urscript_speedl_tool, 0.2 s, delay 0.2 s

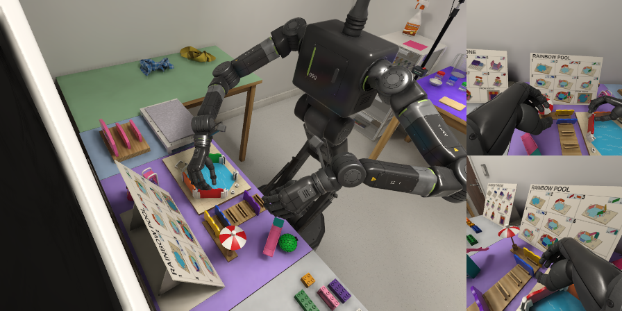R -23 762 627, 46 78 -42, -58 -9 -81, 16, tips 15 31 124, 21 62 125, 4 63 125, -13 63 121, -28 65 109. L 153 621 476, -49 76 42, 65 0 76, 18, tips 15 -30 125, 21 -63 125, 4 -63 126, -12 -63 122, -27 -65 109. Base. Camera 884, 5 70 71, 100 -8 0

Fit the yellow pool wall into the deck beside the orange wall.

speedl(in_tool([0.060, 0.112, 0.123, -0.40, -0.04, 0.51]), a=5) # right
rq_move(211) # right
set_thumb([0.000, 0.000, 0.000]) # right
set_index([0.000, 0.000, 0.000]) # right
set_middle([0.000, 0.000, 0.000]) # right
set_ring([0.000, 0.000, 0.000]) # right
set_little([0.000, 0.000, 0.000]) # right
speedl(in_tool([0.000, 0.000, 0.000, 0.00, 0.00, 0.00]), a=5) # left
rq_move(209) # left
set_thumb([0.000, 0.000, 0.000]) # left
set_index([0.000, 0.000, 0.000]) # left
set_middle([0.000, 0.000, 0.000]) # left
set_ring([0.000, 0.000, 0.000]) # left
set_little([0.000, 0.000, 0.000]) # left
set_base([0.000, 0.000, 0.00])
